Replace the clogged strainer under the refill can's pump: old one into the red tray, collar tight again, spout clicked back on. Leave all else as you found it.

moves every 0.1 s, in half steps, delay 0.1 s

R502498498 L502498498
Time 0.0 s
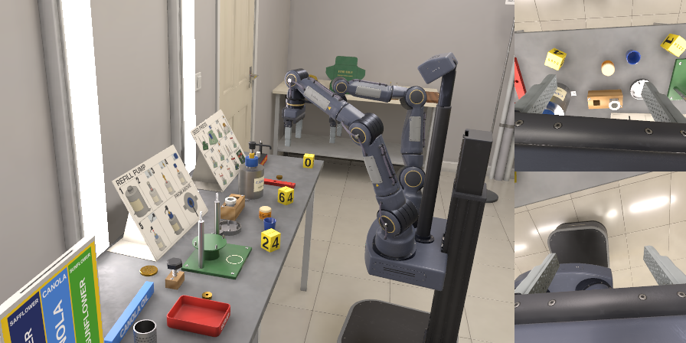C520 R593659786500600500538500593110e670610783 L540638707500600500462500407110e598613665

R502494498 L502494498
R502484498e498484500 L502484498e500486500
R500470500e498468500 L502470500e500468500
R502456500e498458500 L502456500e500458502
R502446498e498458500 L502446498e501458510
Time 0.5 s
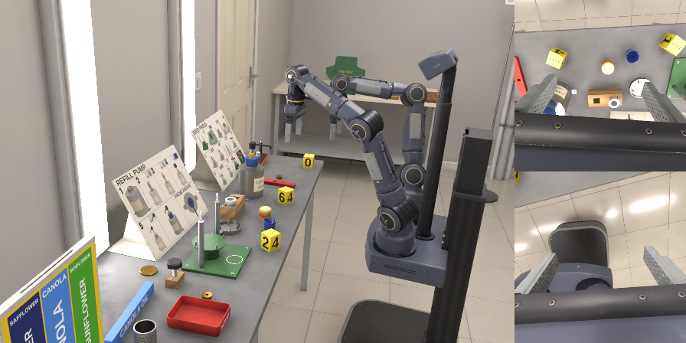C520 R593654786500600500538500593110e670607783 L540634707500600500462500407110e598610665

R502446498e498456500 L502446498e503456510
R502454498e498456500 L502452498e500456502
R502456498e498456500 L502456500e498456500
R502452498e498456500 L500454498e500456502
R502454500e498456500 L502454500e500456502
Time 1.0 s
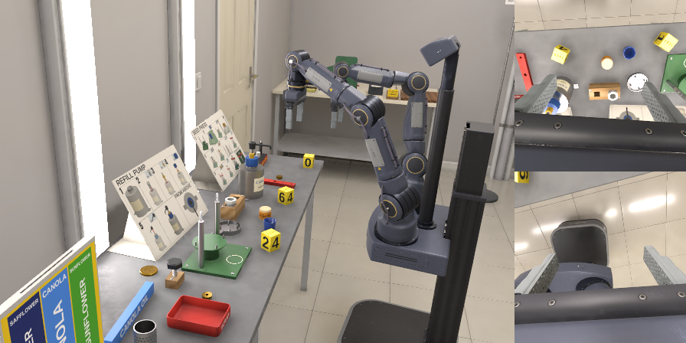C520 R593641786500600500538500593110e670595783 L540621707500600500462500407110e598598667

R502456500e498456500 L502454500e498456500
R502454498e498456500 L502454498e500456500
R502458498e498458500 L502458498e495460494
R502468498e500458500 L502468498e497458488
R502484498e500474500 L502484498e499474492
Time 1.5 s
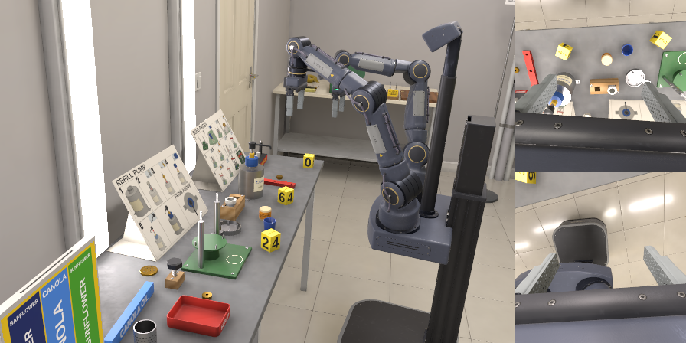C520 R593630786500600500538500593110e670583783 L540609707500600500462500407110e598586666

hold
hold
hold
hold
hold
B504504498
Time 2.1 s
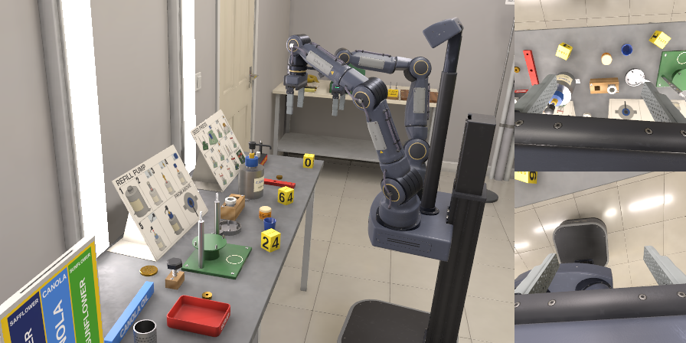C520 R593629786500600500538500593110e671580783 L540609707500600500462500407110e598583665

B514512494
B525521488
B535528484
B543535480
B546538479
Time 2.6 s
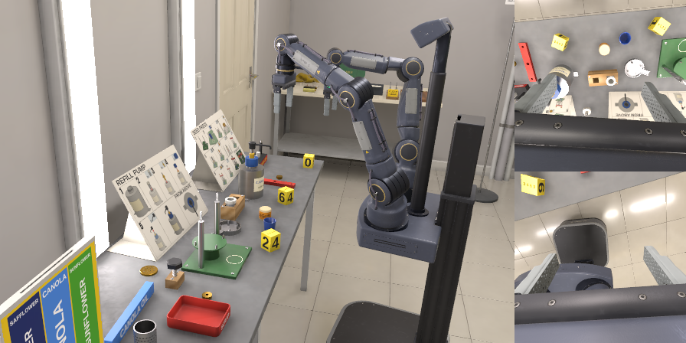C520 R582629785500600500541500591110e661580779 L526608708500600500459500409110e585583664

B546538478
B544536479
R504498500 B538531482
B529524487
B518515492
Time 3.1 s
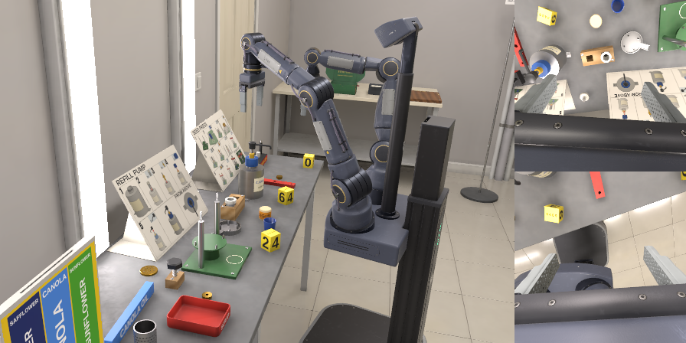C520 R560629782500600500548500588110e639580771 L499609709501600500452500412110e554583662

hold
hold
hold
hold
hold
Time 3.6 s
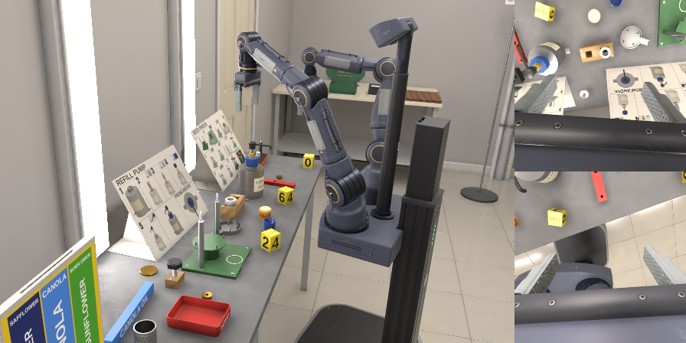C520 R558628782500600500548500588110e634580770 L496608710500600500451500413110e548583661

hold
hold
R477510490500496500460 L509518493500536500465
R445522481500492500460 L513538485500574500500
R418532473500490500460 L516548479500596500500
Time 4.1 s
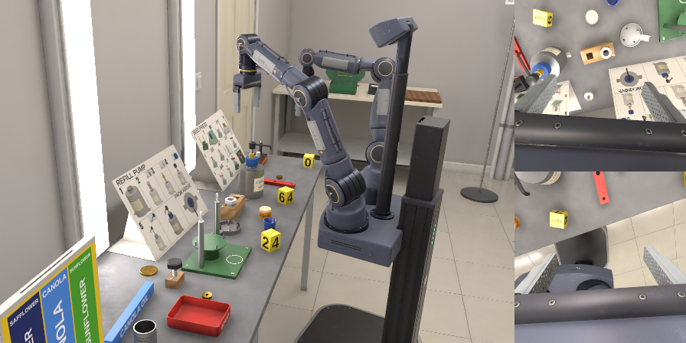C520 R554630781500600500547500588110e632580770 L497611709500600500437500422110e548582660

R406536470500488500500 L518550479500602500500
R398542467500486500500 L522554480500608500500
R398542467500486502467 L520554480500610500500
R398540467500486502500 L520554480500610500500
R402540467502486502500 L520552480500606500500
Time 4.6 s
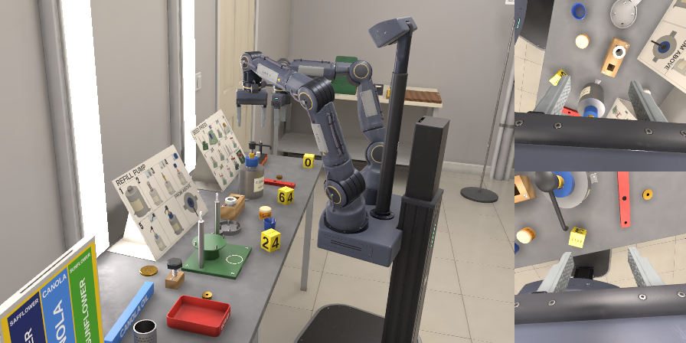C520 R528641774501600499536500593070e609584772 L501625704500600500400500506075e552581647

R404546468502488502500 L520552480500606500500
R410554470500488502500 L522552480500608500500
R426570477500490502500 L522552482500608500500
R447582485500492502500 L520552482500608500500
R473578492 L522554480500610500500
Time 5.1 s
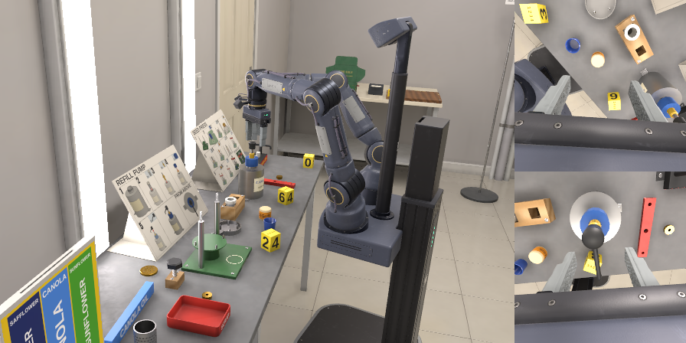C520 R505656766501600500526500597062e585595769 L506640699500600500450500587075e556580639

R492558497 L520552480500606500500
R502530500 L520548482500600500500
R504510502 L517542485500588500500
L511524491500552500500
L506508497500520500500
